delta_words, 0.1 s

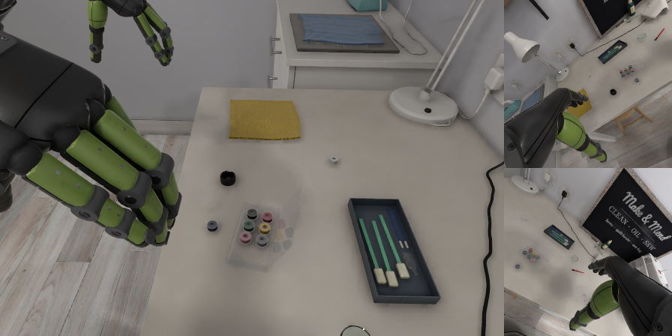R -117 175 162, 0 100 0, 100 0 -1, 96, tips 15 -12 123, 21 106 124, 4 106 125, -13 107 122, -28 104 102. L -204 242 555, 0 100 0, -100 0 1, 96, tips 15 12 123, 21 -106 124, 4 -106 125, -13 -107 122, -28 -104 102. Camera 465, 1 66 75, 100 -2 0

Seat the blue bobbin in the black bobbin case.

R left 1 down 24 tipaway 0 L left 1 down 24
